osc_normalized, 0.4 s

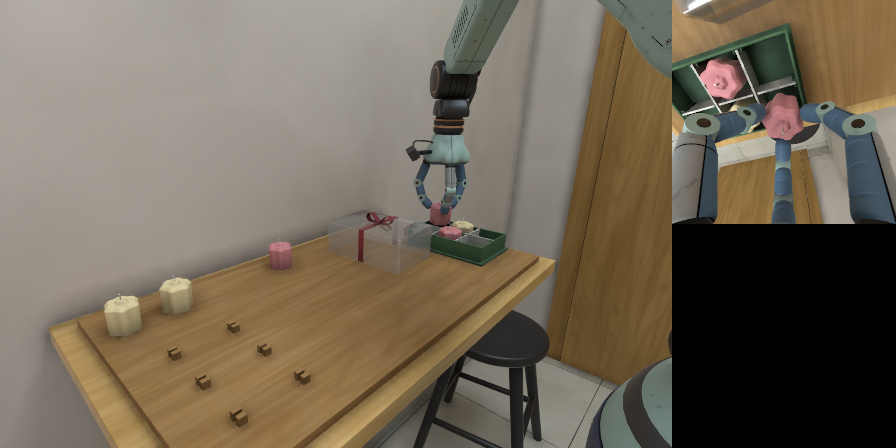R 451 -311 869, 1 0 -100, 73 -68 1, 39, tips 0 -29 146, 24 13 146, -24 13 146. Base. Camera -7 412 1086, 71 -64 -30, -67 -74 0

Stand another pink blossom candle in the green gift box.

[0.000, 0.001, -0.147, 0.000, 0.000, 0.000, 0.66, 0.000, 0.000, 0.000, 0.000, 0.000, 0.000, 0.000, 0.000, 0.000, 0.000, 0.000, 0.000]
